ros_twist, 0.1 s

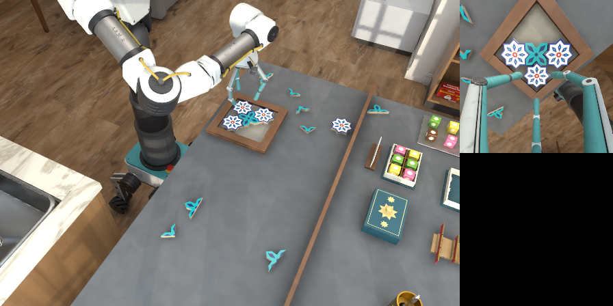R 413 28 77, 0 0 -100, -96 -27 0, 73, tips 0 -42 199, 37 21 200, -37 22 200. Base. Camera 824 -864 967, -29 56 -78, 89 46 0

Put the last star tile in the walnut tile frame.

twist: {linear: {x: 0.000, y: 0.000, z: 0.000}, angular: {x: 0.00, y: 0.00, z: 0.00}}
gripper: {position: 0.073}
thumb: {thumb_x: 0.000, thumb_y: 0.000, thumb_z: 0.000}
index: {index_x: 0.000, index_y: 0.000, index_z: 0.000}
middle: {middle_x: 0.000, middle_y: 0.000, middle_z: 0.000}
cmd_vel: {linear: {x: 0.000, y: 0.000}, angular: {z: 0.00}}
